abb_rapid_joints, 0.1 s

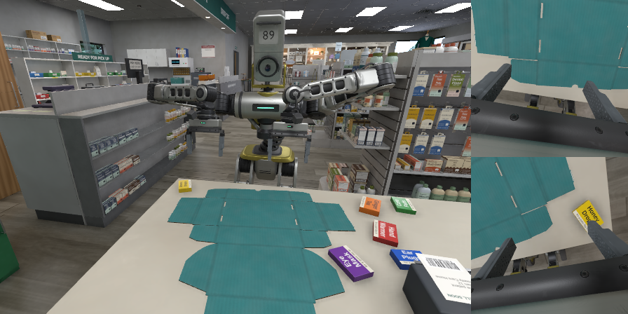R joints 110 54 -96 124 -86 87 -110, 393 -188 165, 21 1 -98, 0 -100 -1, 110. L joints 122 36 -110 120 101 -76 80, 392 111 166, 21 0 -98, 1 -100 0, 110. Torso joints 339. Base. Camera 1162 107 446, -91 -21 -35, -23 97 0
T_ROB_R: MoveAbsJ [110.0,54.1,-96.5,123.9,-86.2,87.0,-110.4], vmax, fine, tool0;
T_ROB_R: g_MoveTo 110.0;
T_ROB_L: MoveAbsJ [122.4,36.2,-109.7,119.9,100.8,-75.6,79.9], vmax, fine, tool0;
T_ROB_L: g_MoveTo 110.0;
Set_torso [339.0];
Set_base [0.0,0.0,0.0];

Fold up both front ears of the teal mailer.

T_ROB_R: MoveAbsJ [110.0,54.2,-96.5,124.0,-86.2,87.0,-110.4], vmax, fine, tool0;
T_ROB_L: MoveAbsJ [122.4,36.1,-109.7,119.8,100.9,-75.7,79.9], vmax, fine, tool0;
Set_base [0.0,0.0,4.8];
